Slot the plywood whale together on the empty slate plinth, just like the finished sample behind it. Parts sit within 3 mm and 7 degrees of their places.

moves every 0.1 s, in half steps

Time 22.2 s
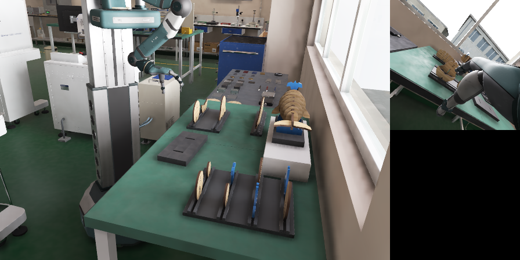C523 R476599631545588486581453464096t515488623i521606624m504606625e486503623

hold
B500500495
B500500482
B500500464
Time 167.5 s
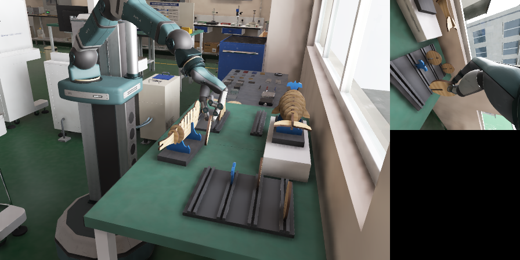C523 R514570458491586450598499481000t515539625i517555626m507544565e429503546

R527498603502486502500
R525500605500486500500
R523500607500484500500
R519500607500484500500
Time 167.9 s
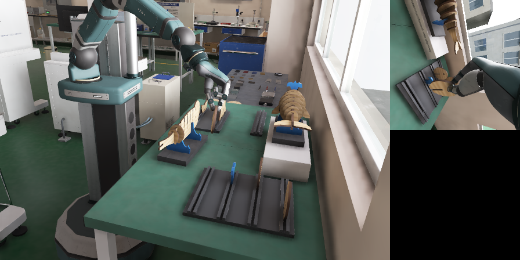C523 R519570480496586449600499492000t515539625i517555626m507544565e427494556

R515500606502486500500
R513500608502486500500
R509500607500484500500
R506500601500484500500
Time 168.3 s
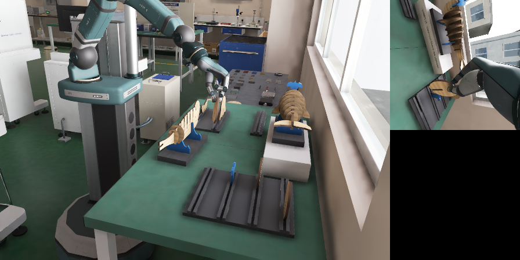C523 R521570501502586449600499503000t515539625i517555626m507544565e424487566

R502498581502488500500
R502498559502492500500
R500500534
hold
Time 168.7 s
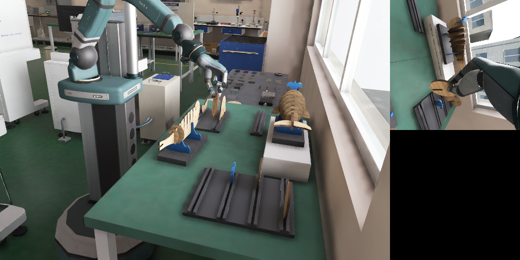C523 R521570511505586449600499507000t515539625i517555626m507544565e421484571

R502500504
R502500500500498502500t502509498m500501499
R500500500
R500500500500500500500
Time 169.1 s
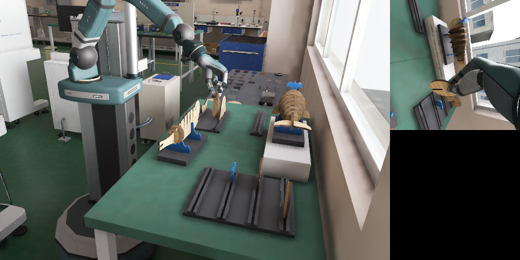C523 R521570512504586449600500508000t515539625i517555626m507545564e421484571

hold
hold
R498490500
R498480500
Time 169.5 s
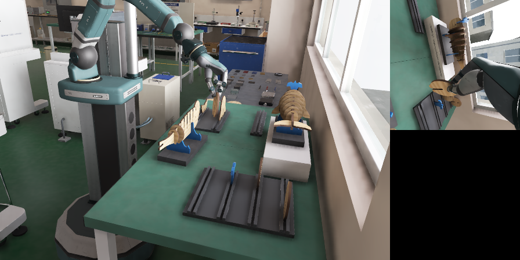C523 R521569512504586449600500508000t515539625i517555626m507545564e421484571

R498476500
R500480500
R500488500
hold
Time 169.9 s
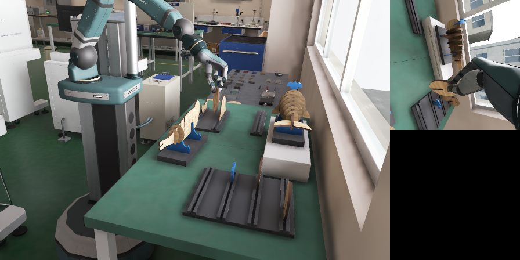C523 R521566512504586449600500508000t515539625i517555626m507545564e420483572

hold
hold
B501500500
B505500499
B511500499
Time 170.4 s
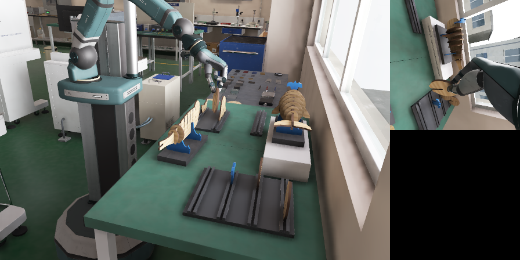C523 R521566511504586449600500508000t515539625i517555626m507545564e420483571

B517500498
B522500498
B527500498
B533500498
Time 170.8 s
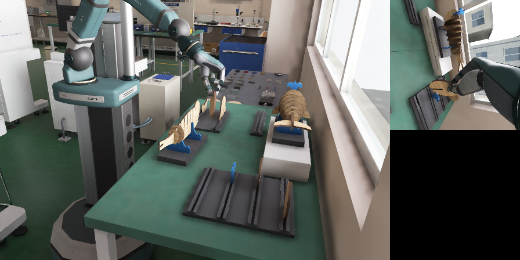C523 R517566499504586449600500507000t515539625i517555626m507545564e417483563

B539500497
B544500496
B548500494
B553500493
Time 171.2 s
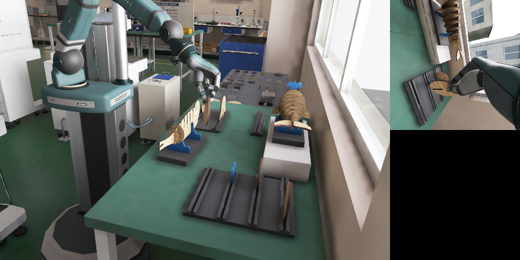C523 R511566480503586449600500505000t515539625i517555626m507545564e412483545

B557500492
B561500492
Rt503509497i501490497 B564500491
B568500491
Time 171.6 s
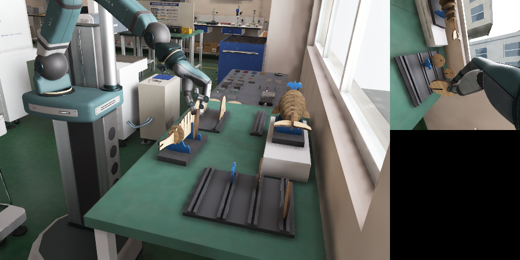C523 R503566456502586449600500503000t515539625i517555626m507545564e405483521

B571499490
B573499489
B575499490
R500498502 B576499491
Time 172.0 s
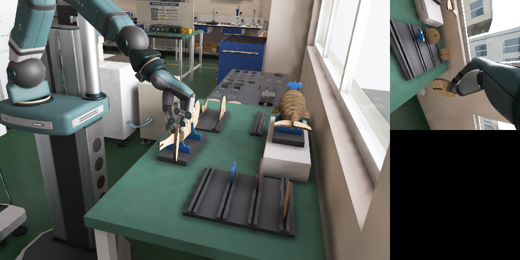C523 R489566419500586449600500500000t516539625i516555626m507545564e395483491

B578499490
B578499490
B579499491
B578499490
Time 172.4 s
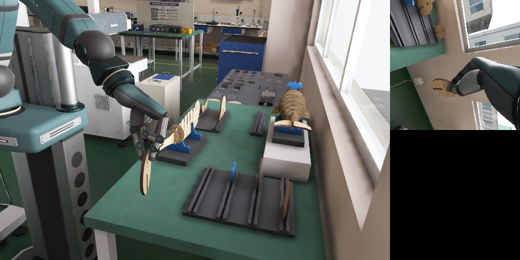C523 R475566385499586449600500497000t516539625i516555626m507545564e383483460

B578500490
B576500491
B576499490
B573499489
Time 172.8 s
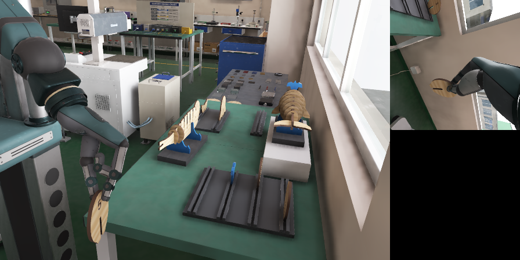C523 R461566352497586449600500494000t516539625i516555626m507545564e371483430

B571499491
B568500492
Rt501509497 B565500492
B562500491
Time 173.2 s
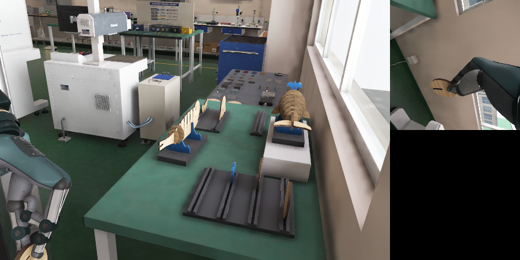C523 R449566327496586449600500492000t516539625i516555626m507545564e359483403

B559499491
B554499492
B549500494
B545500496
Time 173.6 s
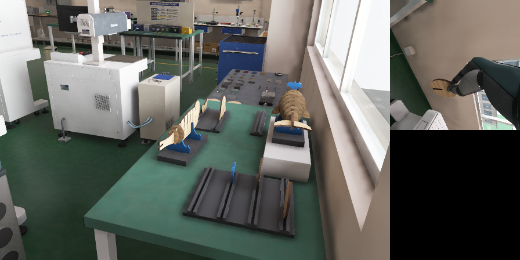C523 R436566301495586449599499490000t516538625i516555626m507545564e349483381

B540500495
B534500494
B529500496
B524500497
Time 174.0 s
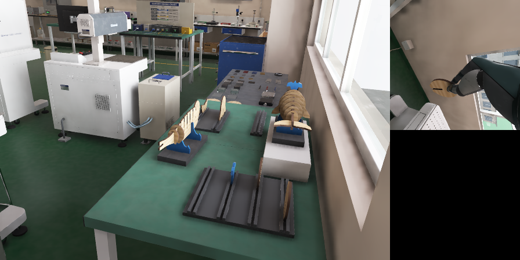C523 R429566287495586449599499488000t516538625i516555626m507545564e342483367

B518500497
B512500498
B506500498
B502500502
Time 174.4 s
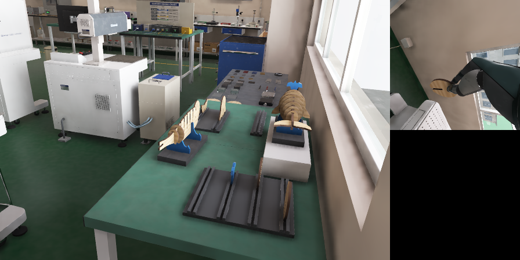C523 R427566283494586450599499488000t516538625i516555626m507545564e339483362

B500500508
B500500517
B500500526
B500500536
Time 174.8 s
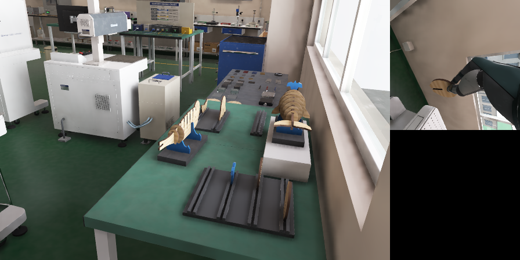C523 R433566289497586449600499493000t516538625i516555626m507545564e341483363

R502500502 B500500544
B500500552
B500500559
B500500565
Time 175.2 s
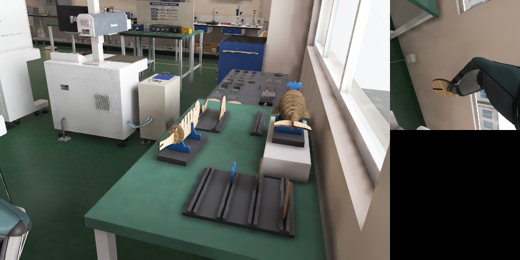C523 R450566309505586450600499509000t516538625i516555626m507545564e347483368

B500500571
R500500502t500509498 B500500576
B500500581
B500500583
